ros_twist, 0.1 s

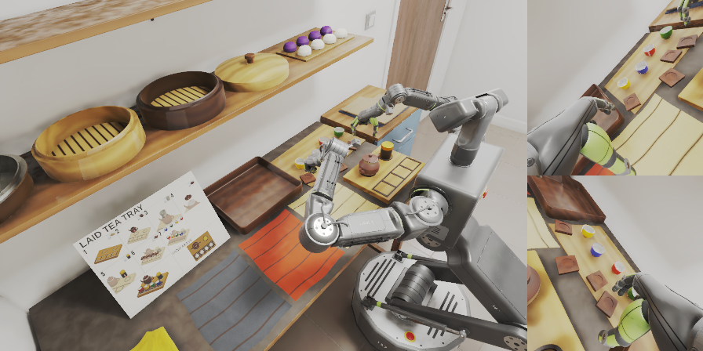R 445 -225 113, 0 1 -100, 92 38 0, 72, tips 15 3 125, 24 90 125, 7 90 125, -10 40 66, -21 39 59. L 421 170 146, 0 1 -100, -94 34 0, 96, tips 15 12 123, 24 -106 124, 7 -106 126, -10 -40 66, -22 -39 59. Base. Camera -74 903 939, 56 -50 -66, -73 -67 -11

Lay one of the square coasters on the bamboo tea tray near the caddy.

right_twist: {linear: {x: 0.118, y: -0.007, z: -0.097}, angular: {x: -0.02, y: -0.03, z: -0.25}}
right_gripper: {position: 0.072}
right_thumb: {thumb_x: 0.000, thumb_y: 0.000, thumb_z: 0.000}
right_index: {index_x: 0.000, index_y: 0.000, index_z: 0.000}
right_middle: {middle_x: 0.000, middle_y: 0.000, middle_z: 0.000}
right_ring: {ring_x: 0.000, ring_y: 0.000, ring_z: 0.000}
right_little: {little_x: 0.000, little_y: 0.000, little_z: 0.000}
left_twist: {linear: {x: 0.000, y: 0.000, z: 0.000}, angular: {x: 0.00, y: 0.00, z: 0.00}}
left_gripper: {position: 0.096}
left_thumb: {thumb_x: 0.000, thumb_y: 0.000, thumb_z: 0.000}
left_index: {index_x: 0.000, index_y: 0.000, index_z: 0.000}
left_middle: {middle_x: 0.000, middle_y: 0.000, middle_z: 0.000}
left_ring: {ring_x: 0.000, ring_y: 0.000, ring_z: 0.000}
left_little: {little_x: 0.000, little_y: 0.000, little_z: 0.000}
cmd_vel: {linear: {x: 0.000, y: 0.000}, angular: {z: 0.00}}
